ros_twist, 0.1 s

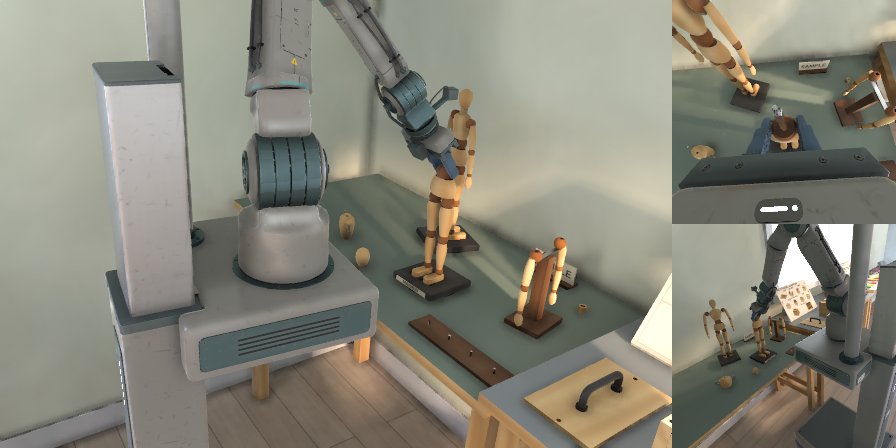R 506 188 283, 61 9 -79, 14 -99 -1, 35. Base. Camera -262 -812 703, 41 81 -41, 90 -44 4

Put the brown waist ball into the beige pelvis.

twist: {linear: {x: 0.000, y: 0.000, z: 0.000}, angular: {x: 0.00, y: 0.00, z: 0.00}}
gripper: {position: 0.045}
cmd_vel: {linear: {x: 0.000, y: 0.000}, angular: {z: 0.00}}
